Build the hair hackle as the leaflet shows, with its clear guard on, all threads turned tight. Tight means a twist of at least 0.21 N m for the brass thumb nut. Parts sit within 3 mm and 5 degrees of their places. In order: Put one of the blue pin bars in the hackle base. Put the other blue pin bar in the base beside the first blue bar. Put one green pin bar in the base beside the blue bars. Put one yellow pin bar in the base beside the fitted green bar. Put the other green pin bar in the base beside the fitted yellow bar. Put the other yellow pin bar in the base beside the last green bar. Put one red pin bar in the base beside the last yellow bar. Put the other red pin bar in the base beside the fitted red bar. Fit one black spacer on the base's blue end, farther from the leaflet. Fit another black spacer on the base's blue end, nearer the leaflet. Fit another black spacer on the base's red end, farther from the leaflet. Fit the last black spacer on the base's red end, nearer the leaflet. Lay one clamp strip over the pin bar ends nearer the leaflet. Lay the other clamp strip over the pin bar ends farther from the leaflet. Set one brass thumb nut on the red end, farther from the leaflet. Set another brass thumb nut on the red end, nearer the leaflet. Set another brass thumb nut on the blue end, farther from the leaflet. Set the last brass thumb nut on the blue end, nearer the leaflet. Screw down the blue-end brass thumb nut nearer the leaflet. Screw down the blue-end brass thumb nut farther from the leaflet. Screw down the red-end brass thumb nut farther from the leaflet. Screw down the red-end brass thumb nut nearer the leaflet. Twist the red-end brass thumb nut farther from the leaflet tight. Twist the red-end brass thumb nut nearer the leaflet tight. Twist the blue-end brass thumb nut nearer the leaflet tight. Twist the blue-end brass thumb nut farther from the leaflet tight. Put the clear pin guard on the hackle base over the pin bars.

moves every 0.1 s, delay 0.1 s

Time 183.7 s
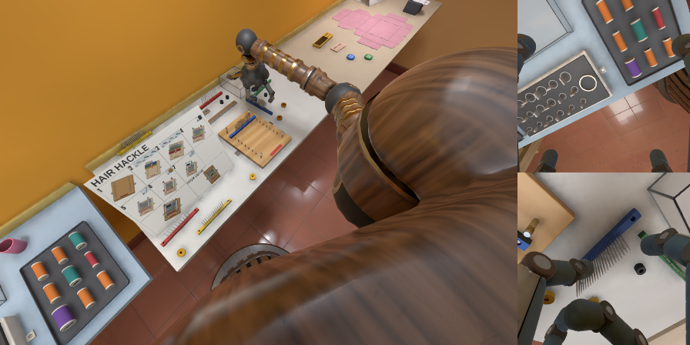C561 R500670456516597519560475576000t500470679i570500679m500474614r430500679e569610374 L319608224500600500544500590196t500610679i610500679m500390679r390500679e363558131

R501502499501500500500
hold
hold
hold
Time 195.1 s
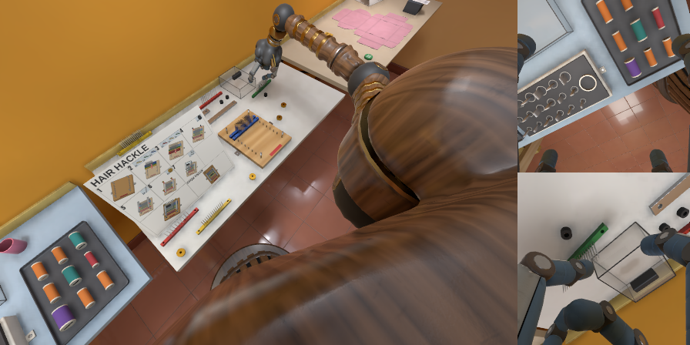C561 R502656481469592522426462555000t500470679i570500679m500474614r431500679e581595376 L319607224500600500544500590196t500610679i610500679m500390679r390500679e362558131

R509526529502500501500e470503508
R505530516502500500500e478507503
R503525507
R502516501
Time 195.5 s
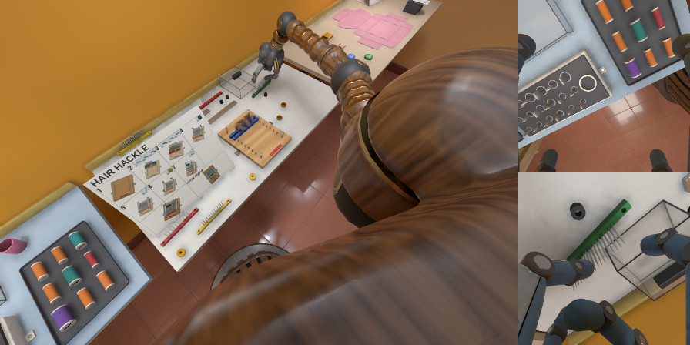C561 R505667492467592523426460554000t500470679i570500679m500474614r431500679e569595380 L319607224500600500544500590196t500610679i610500679m500390679r390500679e362558131

R502508499
R501502499501500500500
hold
hold
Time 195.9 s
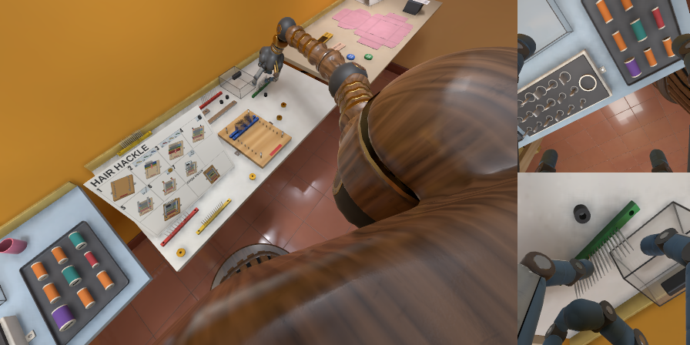C561 R506670493467591524426459553000t500470679i570500679m500474614r431500679e568597380 L319607224500600500544500590196t500610679i610500679m500390679r390500679e362558131

hold
hold
hold
R500499499
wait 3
R501504498
R501509498
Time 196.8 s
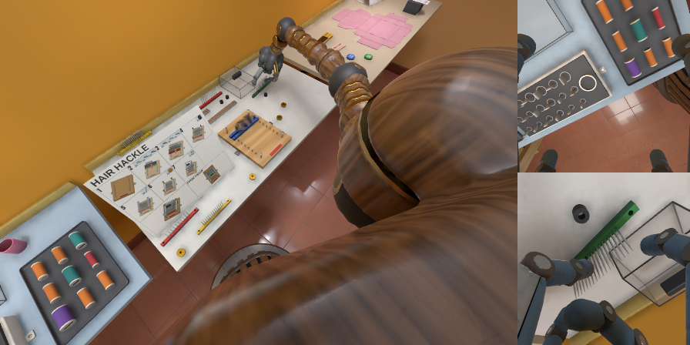C561 R505670493467591524426459553000t500470679i570500679m500474614r431500679e568597380 L319607224500600500544500590196t500610679i610500679m500390679r390500679e362558131

R501514498
R500516499
R500513499
R501508499
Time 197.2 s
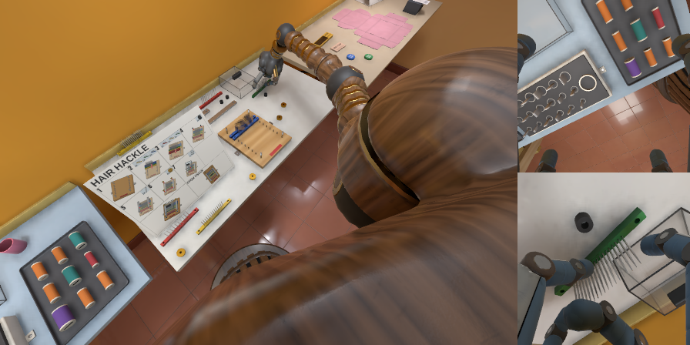C561 R505676492467591524426459553000t500470679i570500679m500474614r431500679e566600379 L319607224500600500544500590196t500610679i610500679m500390679r390500679e362558131

R502504499
hold
hold
Ri488500500r513500500
